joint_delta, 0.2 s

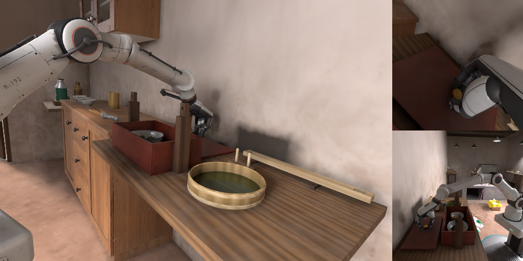R joints 7 46 61 -10 42 -12, 879 -79 39, 1 0 -100, 99 -11 1, 22, tips 21 48 176, 34 89 178, 9 92 177, -14 60 80, -31 59 72. Torso joints 369. Base. Camera -16 -585 307, 85 47 -22, 50 -86 8

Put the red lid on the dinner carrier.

R501492483493529491485t502519494i498491497m500491497r500500499l501499501 B500500500
